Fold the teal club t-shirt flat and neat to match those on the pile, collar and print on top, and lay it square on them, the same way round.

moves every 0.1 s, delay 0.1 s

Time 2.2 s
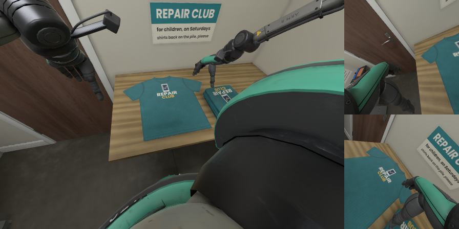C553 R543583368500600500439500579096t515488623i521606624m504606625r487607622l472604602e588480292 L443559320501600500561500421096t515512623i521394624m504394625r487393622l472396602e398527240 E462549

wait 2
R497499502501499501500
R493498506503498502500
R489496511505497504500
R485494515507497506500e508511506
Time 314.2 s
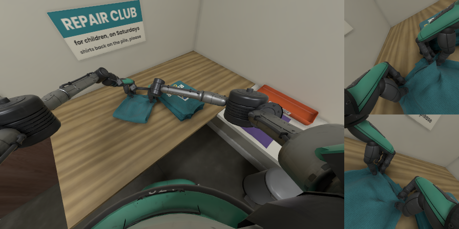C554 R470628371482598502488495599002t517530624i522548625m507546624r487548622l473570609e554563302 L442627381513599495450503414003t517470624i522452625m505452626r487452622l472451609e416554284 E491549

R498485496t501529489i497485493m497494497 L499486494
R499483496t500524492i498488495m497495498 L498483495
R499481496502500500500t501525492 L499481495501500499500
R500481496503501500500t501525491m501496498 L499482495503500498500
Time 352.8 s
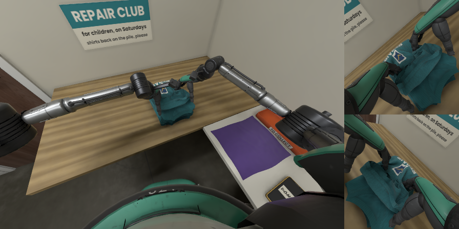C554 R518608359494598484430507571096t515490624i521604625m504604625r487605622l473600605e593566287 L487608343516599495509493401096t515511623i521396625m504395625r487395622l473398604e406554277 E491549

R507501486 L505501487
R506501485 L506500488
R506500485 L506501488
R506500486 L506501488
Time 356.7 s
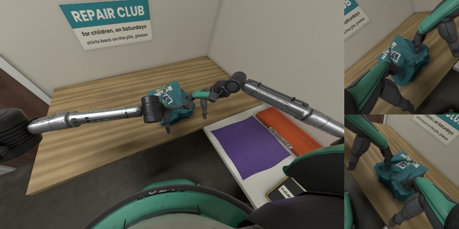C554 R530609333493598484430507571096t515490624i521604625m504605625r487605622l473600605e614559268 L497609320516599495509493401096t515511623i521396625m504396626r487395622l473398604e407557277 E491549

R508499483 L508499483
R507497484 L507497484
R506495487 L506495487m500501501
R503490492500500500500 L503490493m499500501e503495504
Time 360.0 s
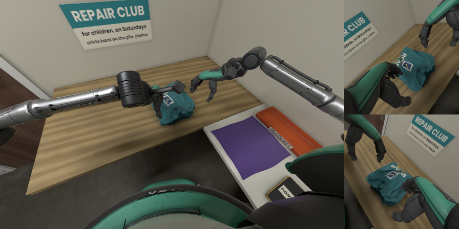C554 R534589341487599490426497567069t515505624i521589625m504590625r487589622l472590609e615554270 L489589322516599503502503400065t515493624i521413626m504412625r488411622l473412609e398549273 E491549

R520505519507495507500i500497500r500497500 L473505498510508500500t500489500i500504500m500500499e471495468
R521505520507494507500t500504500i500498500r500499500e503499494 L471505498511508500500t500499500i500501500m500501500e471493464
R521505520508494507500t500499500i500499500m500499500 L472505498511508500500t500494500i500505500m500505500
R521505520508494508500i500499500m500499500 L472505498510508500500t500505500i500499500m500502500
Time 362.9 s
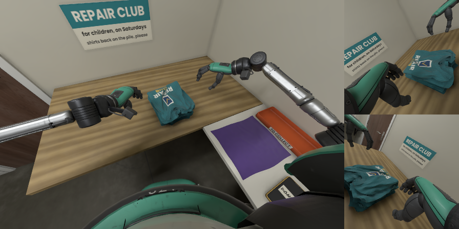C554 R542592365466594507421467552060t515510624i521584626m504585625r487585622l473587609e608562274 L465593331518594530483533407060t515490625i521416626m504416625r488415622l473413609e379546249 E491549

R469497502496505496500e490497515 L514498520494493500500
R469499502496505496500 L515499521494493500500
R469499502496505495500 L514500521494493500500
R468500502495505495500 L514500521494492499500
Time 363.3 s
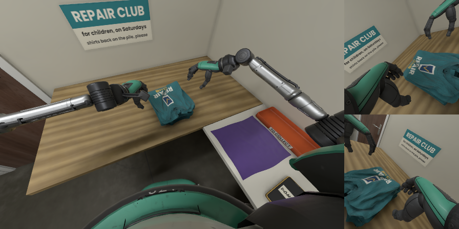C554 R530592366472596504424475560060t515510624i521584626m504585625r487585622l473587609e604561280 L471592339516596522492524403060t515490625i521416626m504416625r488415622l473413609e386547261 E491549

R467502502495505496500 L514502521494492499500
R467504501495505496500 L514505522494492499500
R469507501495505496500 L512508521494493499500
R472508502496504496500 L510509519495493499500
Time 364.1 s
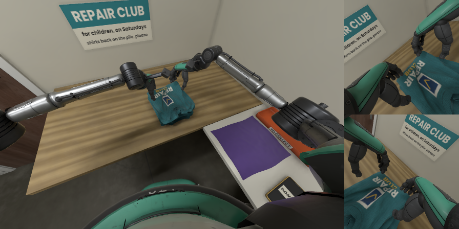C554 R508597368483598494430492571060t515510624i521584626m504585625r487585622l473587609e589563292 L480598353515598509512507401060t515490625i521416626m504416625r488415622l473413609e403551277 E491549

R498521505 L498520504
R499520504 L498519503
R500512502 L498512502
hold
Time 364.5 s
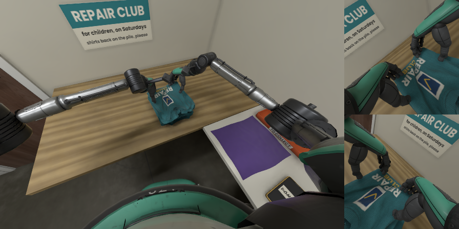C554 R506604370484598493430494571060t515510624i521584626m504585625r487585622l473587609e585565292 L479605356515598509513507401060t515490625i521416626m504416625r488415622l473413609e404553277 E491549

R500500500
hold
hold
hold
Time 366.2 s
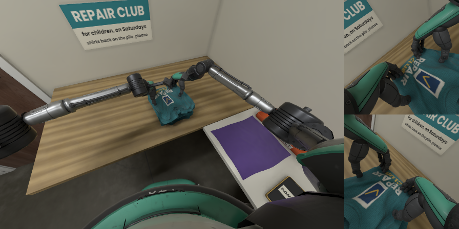C554 R506610370484599494430493572060t515510624i521584626m504584625r487585622l473587609e585568291 L479609356514599509514507401060t515490625i521416626m504416625r488415622l473413609e405555277 E491549

Rr501500500
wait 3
R500501500 L500502500
R500502500r499500500 L500504500
Rt500498500 L500503500
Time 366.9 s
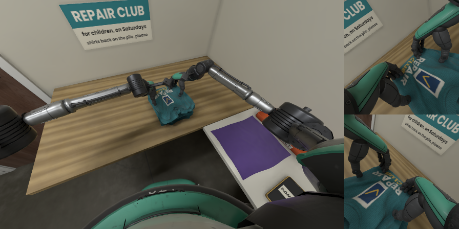C554 R506611370484599494430493572060t515510624i521584626m504584625r488585622l473587609e585568291 L479610356514599509514507401060t515490625i521416626m504416625r488415622l473413609e405555277 E491549

L500500500
L500500500
hold
L500501501
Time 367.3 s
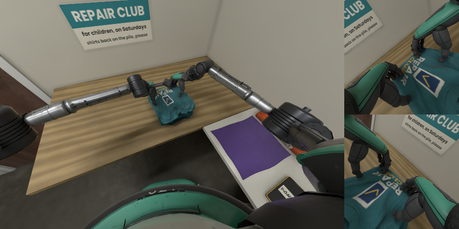C554 R506611370484599494430493572060t515509624i521584626m504584625r487585622l473587609e585568291 L479610356514599509514507401060t515490625i521416626m504416625r488415622l473413609e405555277 E491549

R500501501 L500501502
R501502503 L500501503
R501502504 L500500504i501499499
R502501504 L500500505
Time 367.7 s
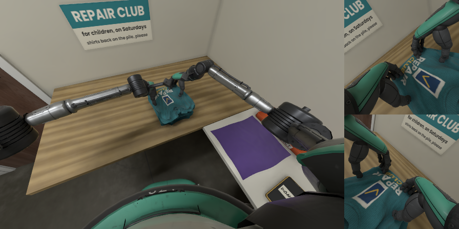C554 R506611370484598494430493572061t516508624i521584626m504584625r487585622l473587609e584568292 L479610356514599509514507401060t515491625i521416626m504416625r488415622l473413609e406555277 E491549

R502501505t499500501 L499501506
R503501506 L499501506
R502502506 L499500506
R502502506r500498500l500498500 L499500506i500500501m501500501
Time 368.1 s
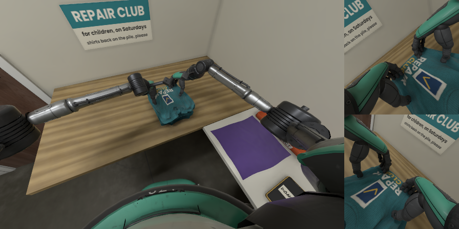C554 R507611372484598494431493572062t516508625i521584626m504584625r487585622l473587609e583567292 L479611358514599509514507401061t515491625i522415625m504416625r488415622l473413609e407555278 E491549

R502502506t499508499i500496500m500498500r500494500l500494500 L500501506
R503502506t499517498i500491499m500495499 L500501505i499500501
R502502505t500526496i500487499m500493499 L500500505t500500499m500499500
R502501505t500519497i500489499m500492499r500494500l500495500 L500500505
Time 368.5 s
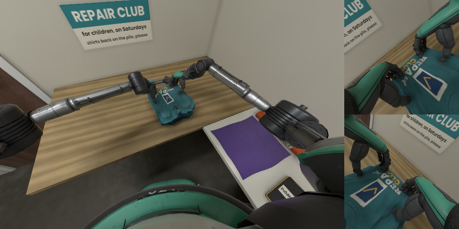C554 R508611374484599494430493572048t517517624i521578625m504581625r488580622l473581609e582567293 L479611360514599509514507401060t515491624i521416626m505416626r488415622l473413609e407555278 E491549

R501501505t499509498i500493499m500492500r500491500l500492500 L500501505
R501501504t499500501i500496500m500493501r500490500l500490500 L500501504t500499500m499499500
R501501503t499497501r500492500l500492500 L499500503
Rt499496501m500497500r500494500l500495500
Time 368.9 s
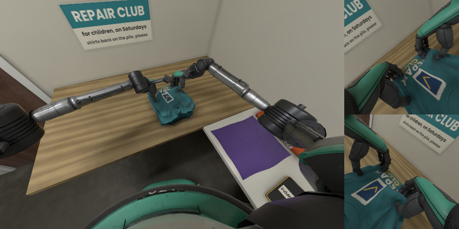C554 R508611375484598494430493571027t516529623i521569625m504572625r488571622l473572609e582567294 L479611362514599509514507401061t515491624i521416626m504416626r488415622l473413609e408555279 E491549

Rt499497501i500499500m500497500r500494500l500496500 Lt500499501
R501502500t499497501l500497500 L500501501i500500499m500499499
hold
Rr500497500l500498500
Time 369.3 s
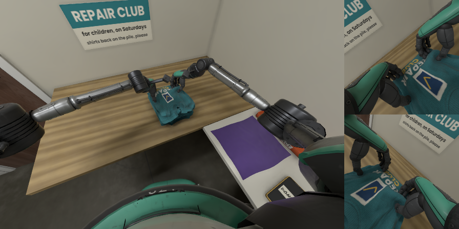C554 R508611376484598494430493571028t516526624i521568625m504569625r488566622l472567609e581567294 L479611362514599509514507401060t515491625i521416625m504416625r488415622l473413609e408555279 E491549

Rt499498500
Lt500498500i501500500
Lm500499501
Ri500500501
hold
Li500500501
Rm500499500r500498499l500499500 Lt499499500
hold
hold
Rm500499500 Li499500500
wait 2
Lt500500499
hold
Li500500499
Rm500499500
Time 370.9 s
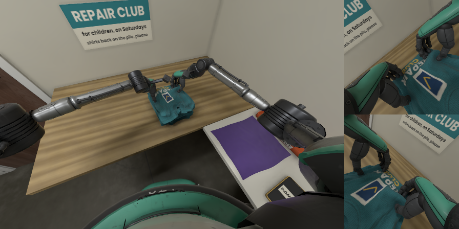C554 R508611376484598494430493571028t515525624i521567626m504568625r488563622l472564609e581567294 L479611362514599509514507401060t515491624i521416626m504415625r488415622l473413609e408555279 E491549

hold
Lt501499501
hold
Li501500501
Rt500495501i500504500m500503500r499504501l500505501
R500501501t499489501i500512500m500511500r499514501l500512501
Rt500484501i500517500m500514500r500519500l499520500
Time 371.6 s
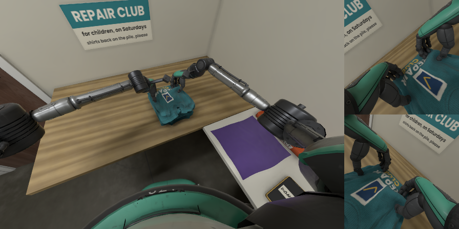C554 R508611376484598494430493571031t515523624i521569626m504570625r488565622l472567610e581567294 L479611362514599509514507401060t515490625i521416626m504415625r488415622l473413609e408555279 E491549

R499501502t500485500i500515500m500515500l500515500 Lm499500500
R499501502t500487500i500511500m500512500r500515499l501509499
R498501502t500490500i500504500m500509500r500511499l501504499 Lt500501500
R498500501t499492500i500500499r500508499l500504499 Li500499500m501500500
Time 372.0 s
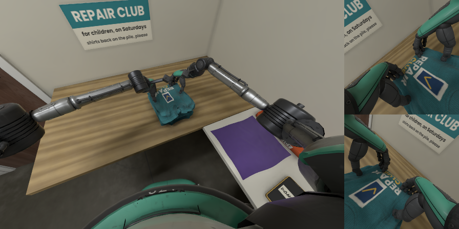C554 R508611376484599494431493572063t515509625i521587626m504587625r488586622l472585610e581567294 L479611362514599509514507401060t515490625i521416626m503416625r488415622l473413609e408555279 E491549

R498500501t499494499i500498500m500501500r500499500l500503500
R499500501t500503500i500501500r500494501l500499500 Li499499499
R498500501t500512500i500498501m500497500 Li499500499
R498500502t501520499i500494500m500495500r500496500 Lt500499500
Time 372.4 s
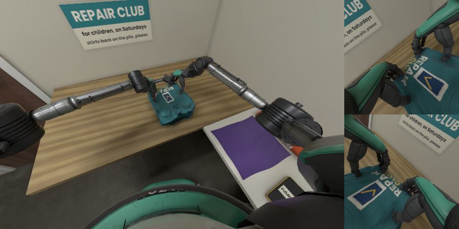C554 R507611377484599494430493572067t515506624i521587626m504589625r488586622l473587610e580567295 L479611362514599509514507401060t515491625i521415625m504416625r488415622l473413609e408555279 E491549

Rt501520498i500492500m500495500
R499499502t501513498i500493499m500494499r500495500l500496500
Rt500505499i500495499m500493499r500492500l500493500 L500500500
R499496501t500500501m500494500r500492500l500492500 L500498500
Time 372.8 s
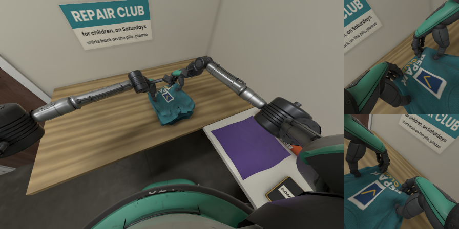C554 R506611377484599494430493572040t516526623i521578625m504583625r488582622l473583609e579566295 L479611362514599509514507401060t515491625i521416625m504416625r488415622l473413609e408555279 E491549

R499494500t499498501i500498500r500493500l500494500 L500495500i500500501m499499500
R499491500t499498501l500496500 L500492500
R500490500m500498500r500496500l500497500 L500489500
R500488500 L500488500m501500500
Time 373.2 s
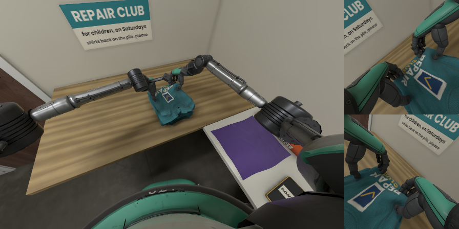C554 R506608377484599494430493572038t515524624i521576625m504578625r488574622l473576609e579566295 L479609362514599509514507401060t515490625i520415626m503415625r488415622l473413609e408555279 E491549

R501486500t500499500l500498500 L500486499
R502485499501499501500r500499500 L500485498501501500500
R505483498502499501500t500491500i500503500m500503500r500508500l500507500 L499483496502503500500
R512482496503498502500t500486500i500509500m500508500r500512500l500514500 L496482490503504500500
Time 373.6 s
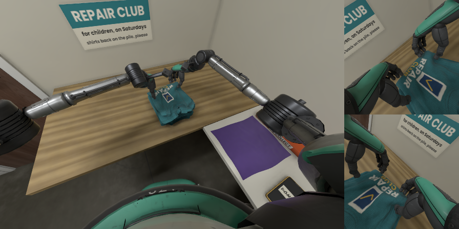C554 R507603377483598495430492571039t515522624i521576625m504577625r488572622l472574609e580564296 L479603362514599509513508401060t515490625i520416626m505415625r488415622l473413609e407553279 E491549

R520480495503497503500t500487500i500510500m500509500r500512500l500513500 L493480484504505501500
R528482492503496503500t500492500r500508500 L490481478505505501500
R532482491504496503500 L489482474505505501500e474491482
R533486490504496503500 L489487472505506501500e475492480
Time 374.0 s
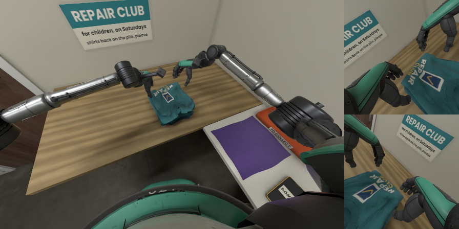C554 R515596375480598498428486568062t515509624i521586625m504586625r488585622l472588609e587563293 L475595355514598515506514401060t515490625i520416626m505415625r488415622l473413609e400551275 E491549

R532490489504496503500 L489490473505506501500e476494478
R530493489504496503500 L490493474505507501500e478496477
R529495488504495504500 L490495474505506501500
R528496488504495504500 L491496474505506501500
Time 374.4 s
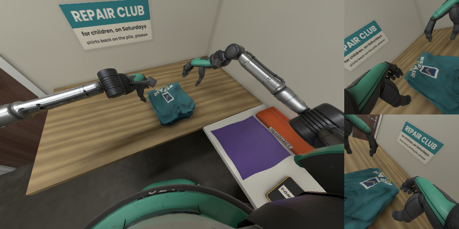C554 R527591371476597504425479562063t515508624i521586625m504586625r488586622l472588609e598562285 L471591345514597521497521402060t515490625i520416626m505415625r488415622l473413609e391548266 E491549

R527497488504495503500 L491497475505506500500
R526498489503496503500 L492498477504505500500
R523499490502496503500 L493499479503505501500
R520499491502497502500 L494499482503504501500
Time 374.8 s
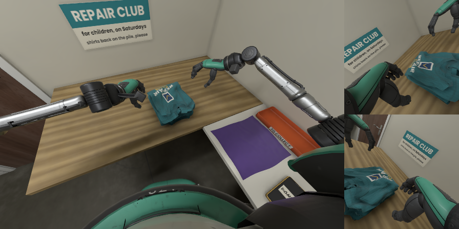C554 R538590367471595507422472556063t515508624i521586625m504586625r488586622l472588609e606562278 L468590336515595526490528404060t515490625i520416626m505415625r488415622l473413609e383547256 E491549

R516500492502498502500e511494489 L495500485502503500500
R510500495501499501500 L497500490501502500500
R504500498
hold
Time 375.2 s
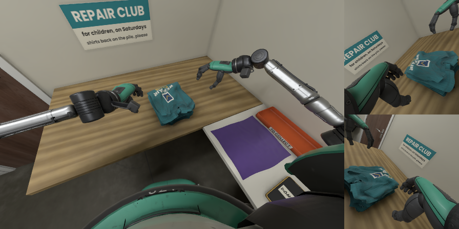C554 R543590364469595509421469554063t515508624i521586625m504586625r488586622l472588609e610560273 L466590331516595528486531406060t515490625i520416626m505415625r488415622l473413609e380546250 E491549

hold
hold
Lt503499500i501497500m499500500
Lt528484499i501486498m499491501r500497500l499500500
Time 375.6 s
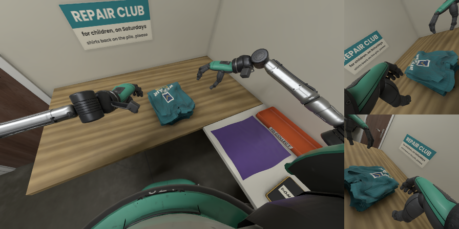C554 R543590364469595508421469554063t515508624i521586625m504586625r488586622l472588609e610560273 L466590331516595528486530406060t515490625i521415626m505415625r488415622l473413609e380546250 E491549

Lt550460488i503462488m500469500r499481499l497494498
Lt550438470i505452478m500447488r497459491l493481491
Lt522429456i504462478m501446477r496453482l490472484
Lt492443461i503479484m500470483r497467483l491475482
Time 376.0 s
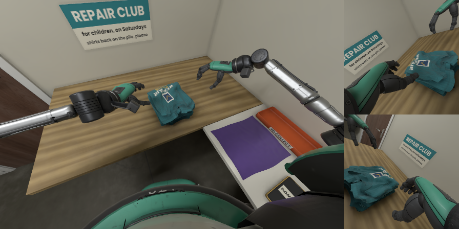C554 R543590364469595508421469554063t515508624i521586625m504586625r488586622l472588609e610560273 L466590331516595528486530406056t572442606i525371611m504372621r486384618l468400604e380546250 E491549

Lt483468478i501490490m500488490r498485489
Lm500494494r499491492
Lt493495498r499493493l499495495
R501499499 L502501500501501500500
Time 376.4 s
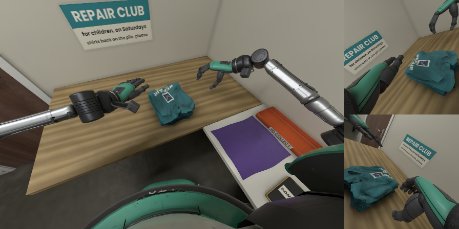C554 R543590364469595508421469554063t515508624i521586625m504586625r488586622l472588609e610560273 L466590331516595528486530406030t559398575i526357597m504349604r483358601l461381589e380546250 E491549

R502498498 L506502501502503500500
R504497497501502500500 L511504501502505500500t499499499m500499499
R505496496 L514505502503506500500t501500499
R506495495501503500500 L517507502503508501500
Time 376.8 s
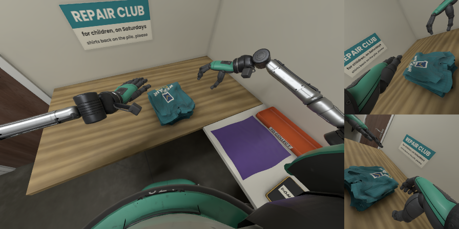C554 R544590363469595509422469555063t515508624i521586625m504586625r488586622l472588609e611559272 L469591331517594529482532407030t556396575i526356597m504347602r482355597l460377585e381547251 E491549

R506493495501503501500 L520508502504509501500t499500500
R507493494501504500500 L521510503505510501500t499500500e507506510
R508493493501504500500 L522511504505511500500
R509492493501504500500 L523512504505512500500
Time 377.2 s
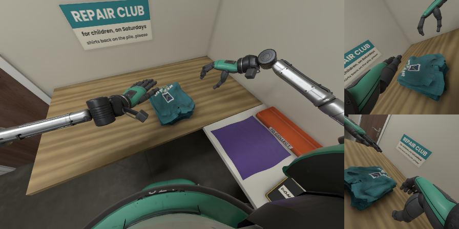C554 R547587361469594512425468558063t515508624i521586625m504586625r488586622l472588609e615557268 L477595332519592533470537412030t555396574i526356597m504347602r482355597l460377585e383550254 E491549

R509492492501505501500 L524513504505512500500
R509491492502505501500 L525514505506513501500
R509491492502505501500 L524515506506513501500
R510491492501504500500 L523516506506513500500
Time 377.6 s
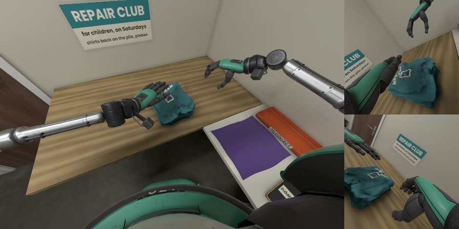C554 R550584358469594516429466562063t515508624i521586625m504586625r488586622l472588609e619551263 L487600334525590535455543422030t555396574i526356597m504347602r482355597l460377585e387554258 E491549

R510492492501504500500 L522516507505513500500
R509492492501504500500 L521516507503513500500
R508492492501505501500 L520516508501513500500
R508492493501504501500 L519516507500513499500
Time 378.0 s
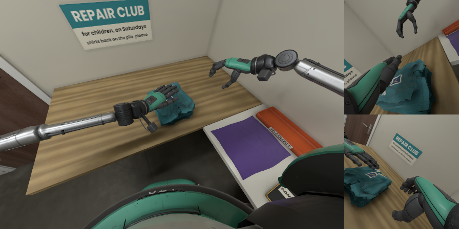C554 R554580355470593520433465565063t515508624i521586625m504586625r488586622l472588609e623543258 L496607337531588535441547434030t555396574i526356597m504347602r482355597l460377585e392557263 E491549

R508493494501504500500 L517515508500512499500
R507494494501503500500 L514515507500510500500
R505494494501503500500 L512514507500509500500
R505495495501503500500 L511512505500508500500
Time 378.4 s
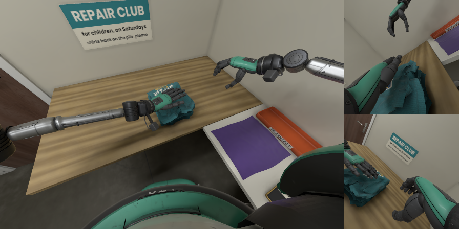C554 R557578353471593523437463568063t515508624i521586625m504586625r488586622l472588609e626530254 L503613339536588530432547444030t555396574i526356597m504347602r482355597l460377585e398556270 E491549

R504496496 L510510504500507500500
R504497497501502501500 L507507503500505500500
hold
R501499499500500500500
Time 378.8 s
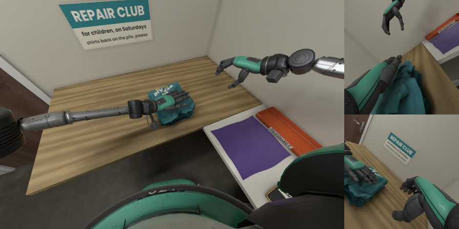C554 R559576352471592525439462570063t515508624i521586625m504586625r488586622l472588609e626522252 L506617341539588527427547451030t555396574i526356597m504347602r482355597l460377585e402554275 E491549

L500500500
L500500500
hold
L500502500
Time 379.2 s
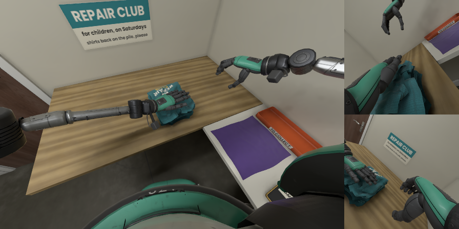C554 R559576352471593525439462570063t515508624i521586625m504586625r488586622l472588609e626521252 L506617341539588527427547450030t555396574i526356597m504347602r482355597l460377585e403554275 E491549

L500504500
L500506499
L500506499
L500506500
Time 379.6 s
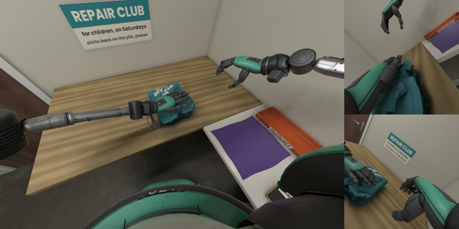C554 R559576352471593525439462570063t515508624i521586625m504586625r488586622l472588609e626521252 L506619341539588527427547450030t555396574i526356597m504347602r482355597l460377585e403555275 E491549

L500506500
L500506500
L500506500
L500505500
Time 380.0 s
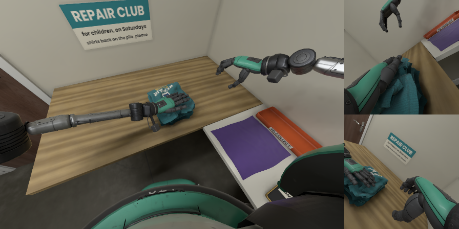C554 R559576352471593525439462570063t515508624i521586625m504586625r488586622l472588609e626521252 L506621341539588527427547450030t555396574i526356597m504347602r482355597l460377585e404557275 E491549

L500506500
L500506500
L500506500
L499506500
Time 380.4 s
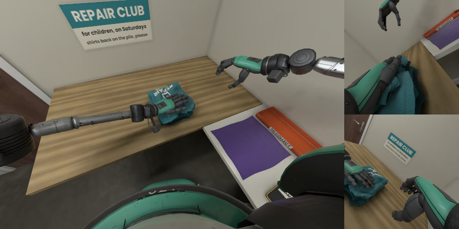C554 R559576352471593525439462570063t515508624i521586625m504586625r488586622l472588609e626521252 L506624341539588527427547450030t555396574i526356597m504347602r482355597l460377585e404559274 E491549

L499506500
L500506500
L500506500
L500506500
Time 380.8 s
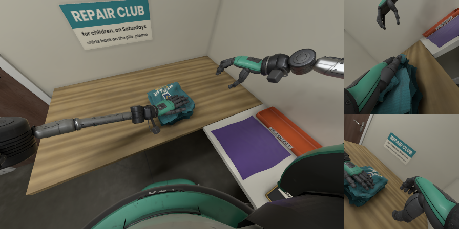C554 R559576352471593525439462570063t515508624i521586625m504586625r488586622l472588609e626521252 L506626341539588527427547450030t555396574i526356597m504347602r482355597l460377585e405560274 E491549

L500506500
L500506500
L500506500
L500505500
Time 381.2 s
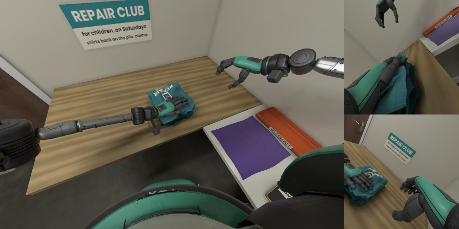C554 R559576352471593525439462570063t515508624i521586625m504586625r488586622l472588609e626521252 L506629341539588527427547450030t555396574i526356597m504347602r482355597l460377585e406562273 E491549

L500505500
L500506500
L500506500r500501501l500501500
L500500500500500500500
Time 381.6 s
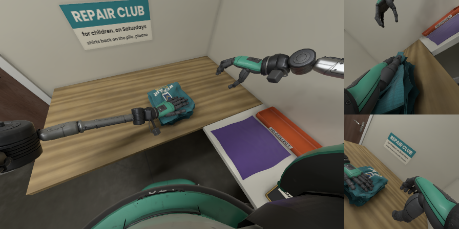C554 R559576352471593525439462570063t515508624i521586625m504586625r488586622l472588609e626521252 L506629341539588527427547451030t555396574i526356596m504346602r482354597l460376585e406563273 E491549

hold
Ll500501501
hold
hold
hold
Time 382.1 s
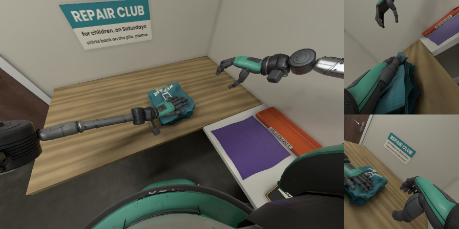C554 R559576352471593525439462570063t515508624i521586625m504586625r488586622l472588609e626521252 L506629341539588527427547451030t555396574i526356596m504346602r482355597l460377585e406563273 E491549

L500499499t499500501
L500496499t498500501
L500493500t497499501
L500490500t497499500
L500488500t499499500
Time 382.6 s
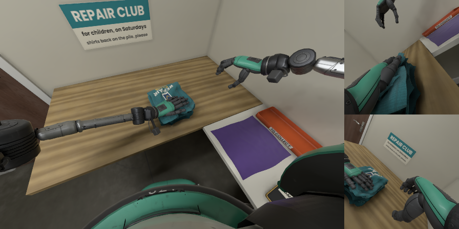C554 R559576352471593525439462570063t515508624i521586625m504586625r488586622l472588609e626521252 L506628341539588527427547451030t554396575i526356597m504346602r482355597l460378585e405562273 E491549

L500487499t502500499l500499500
L500486500
L500485500
L500483500t501501500l500500499
